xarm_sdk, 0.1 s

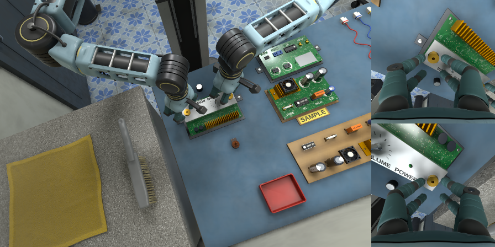R 452 -87 53, -6 -5 -100, 67 -74 0, 28, tips 18 -22 131, 19 22 131, -19 22 131, -19 -21 131. L 430 60 52, -6 -6 -100, 68 -74 0, 28, tips 18 22 131, 19 -22 131, -19 -22 131, -19 22 131. Base. Camera 731 -40 660, -35 -7 -93, 19 97 -14
right.set_servo_cartesian([452.0, -86.8, 52.8, -179.8, 4.8, 42.4])
right.set_gripper_position(214)
right.move_thumb(18.4, -22.3, 130.8)
right.move_index(18.6, 22.0, 131.1)
right.move_middle(-18.6, 21.6, 130.9)
right.move_ring(-18.6, -21.5, 130.8)
left.set_servo_cartesian([430.1, 60.2, 51.9, -179.9, 4.9, 42.5])
left.set_gripper_position(213)
left.move_thumb(18.2, 22.2, 130.8)
left.move_index(18.6, -22.0, 131.3)
left.move_middle(-18.6, -21.6, 130.7)
left.move_ring(-18.6, 21.8, 131.0)
base.move(0.0, 0.0, 0.0)

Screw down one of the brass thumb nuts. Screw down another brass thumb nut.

right.set_servo_cartesian([453.8, -88.9, 53.0, -179.8, 4.8, 50.3])
right.set_gripper_position(215)
right.move_thumb(18.4, -22.8, 130.8)
right.move_index(18.6, 22.5, 131.0)
right.move_middle(-18.6, 21.5, 131.0)
right.move_ring(-18.6, -21.2, 130.9)
left.set_servo_cartesian([431.8, 58.0, 51.4, -179.8, 5.0, 50.4])
left.move_thumb(18.1, 22.2, 130.8)
left.move_index(18.6, -22.3, 131.3)
left.move_middle(-18.6, -21.3, 131.0)
left.move_ring(-18.6, 21.4, 131.1)
base.move(-0.1, -0.1, 0.0)
